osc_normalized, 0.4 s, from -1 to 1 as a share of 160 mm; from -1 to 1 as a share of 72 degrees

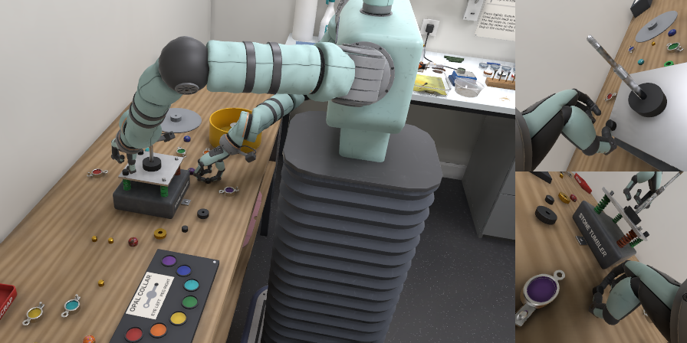R 374 -16 1, 7 3 -100, 92 38 7, 4, tips 15 29 90, 15 53 91, 5 38 52. L 549 145 122, 6 -4 -100, -81 58 -7, 14, tips 14 -21 90, 14 -59 91, 5 -36 62. Base. Camera 99 1081 822, 10 -82 -57, -98 -17 7

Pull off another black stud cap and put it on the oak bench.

[0.000, 0.000, 0.000, 0.000, 0.000, 0.000, 0.80, -0.004, -0.036, 0.008, -0.004, 0.033, 0.008, 0.000, 0.000, 0.000, 0.000, -0.001, -0.107, 0.000, 0.000, 0.000, 0.63, 0.000, 0.000, 0.000, 0.000, 0.000, 0.000, 0.000, 0.000, 0.000, 0.000, 0.000, 0.000]
